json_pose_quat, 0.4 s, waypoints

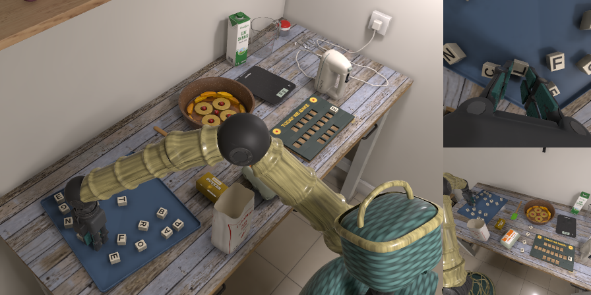R 794 83 34, 0 1 -100, -100 -2 0, 27. Base. Camera 147 506 1217, 33 -59 -74, -85 -52 4
{"arm": {"position": [0.794, 0.083, 0.034], "rotation": [0.003, -0.716, 0.698, 0.003], "gripper": 0.027}, "base": [0.000, 0.000, 0.000]}

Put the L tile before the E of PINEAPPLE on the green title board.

{"arm": {"position": [0.790, 0.064, 0.079], "gripper": 0.000}}
